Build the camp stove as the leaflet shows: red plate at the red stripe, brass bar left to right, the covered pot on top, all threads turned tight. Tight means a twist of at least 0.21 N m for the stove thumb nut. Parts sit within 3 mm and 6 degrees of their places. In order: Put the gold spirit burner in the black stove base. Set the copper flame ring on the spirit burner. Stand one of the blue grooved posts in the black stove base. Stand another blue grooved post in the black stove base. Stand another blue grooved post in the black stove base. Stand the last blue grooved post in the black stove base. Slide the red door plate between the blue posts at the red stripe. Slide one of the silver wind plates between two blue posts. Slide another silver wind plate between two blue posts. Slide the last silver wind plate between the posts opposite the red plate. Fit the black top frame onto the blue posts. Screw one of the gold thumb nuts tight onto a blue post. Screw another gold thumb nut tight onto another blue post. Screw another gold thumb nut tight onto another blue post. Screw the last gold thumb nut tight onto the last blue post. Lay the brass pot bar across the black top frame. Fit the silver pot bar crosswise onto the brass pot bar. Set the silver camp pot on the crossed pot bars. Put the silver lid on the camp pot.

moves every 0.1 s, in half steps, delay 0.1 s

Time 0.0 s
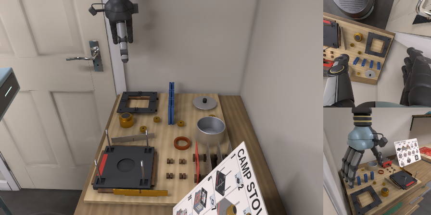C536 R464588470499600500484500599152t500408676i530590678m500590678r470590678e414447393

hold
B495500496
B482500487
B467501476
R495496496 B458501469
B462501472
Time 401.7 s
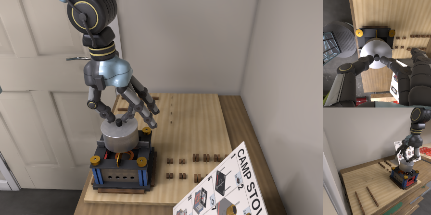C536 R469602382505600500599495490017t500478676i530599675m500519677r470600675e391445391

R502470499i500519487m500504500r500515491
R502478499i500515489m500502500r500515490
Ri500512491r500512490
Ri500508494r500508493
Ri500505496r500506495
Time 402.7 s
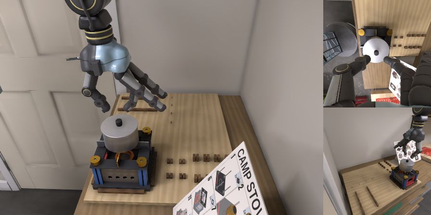C536 R469592381505600499599495490039t500468676i530622659m500530678r470624657e384441387

R458422491t500488500i500503497m500511500
R447434490t500488500m500511500
R452452489t500488500m500512500
R465470494t500488500m500512500
R482486496t500489500m500510500
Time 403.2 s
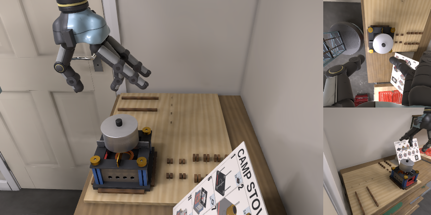C536 R458575379506600500599494490073t500451676i530622659m500548678r470624657e365434371

Rt500493500
R500500500
hold
hold
hold
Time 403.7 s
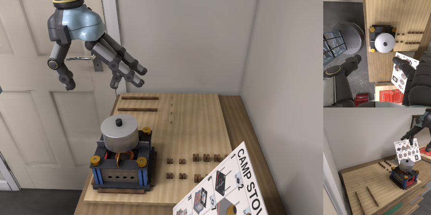C536 R457574379505600499599495490089t500443676i530622659m500555678r470624657e363433368

hold
hold
hold
hold
hold
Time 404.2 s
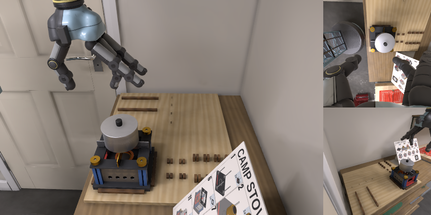C536 R457574379505600499599495490089t500443676i530622659m500555678r470624657e363433368

hold
hold
hold
hold
hold
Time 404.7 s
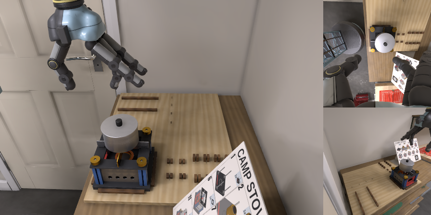C536 R457574379505600499599495490089t500443676i530622659m500555678r470624657e363433368

done
